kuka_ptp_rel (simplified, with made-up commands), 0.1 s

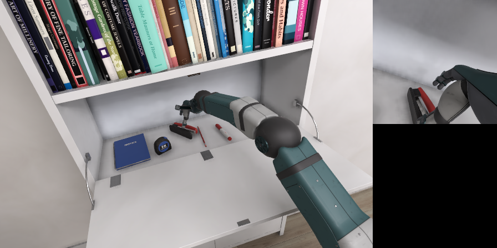R joints 79 48 54 24 29, 240 -785 66, 35 -27 -90, -21 -96 20, 76, tips 15 1 124, 21 92 126, 4 92 125. Torso joints 475. Camera 379 73 578, -15 -84 -53, -96 25 -13

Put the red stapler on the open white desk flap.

PTP_REL {A1 0.07, A2 0.29, A3 -0.10, A4 -0.01, A5 3.78}
GRIP(76.0)
